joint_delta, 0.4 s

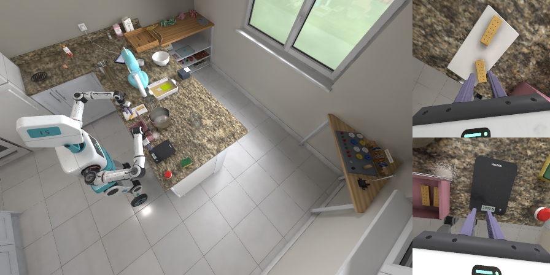R joints 100 35 -85 98 -83 103 -116, 461 -162 127, 1 -7 -100, 0 -100 7, 30. L joints 113 58 -114 92 102 -85 73, 485 352 71, 0 0 -100, 66 -75 0, 40. Torso joints 374. Base. Camera 483 -923 1378, 30 37 -88, 79 -62 1

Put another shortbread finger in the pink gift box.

R501500501500501501500500 L475498466508484557503500 T499 B500500500
